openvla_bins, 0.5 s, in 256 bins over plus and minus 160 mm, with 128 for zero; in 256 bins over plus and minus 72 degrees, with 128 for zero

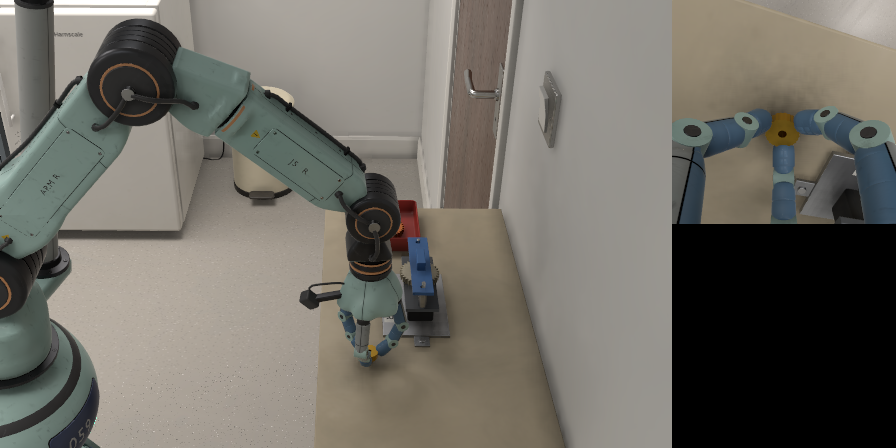R 50 188 1281, 1 83 55, 26 -54 80, 20, tips 0 -19 145, 15 9 145, -16 9 145. Base. Camera 890, 0 -83 -55

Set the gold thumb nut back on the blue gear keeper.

155 62 112 116 74 60 9 128 128 128 128 128 128 128 128 128 128 128 128
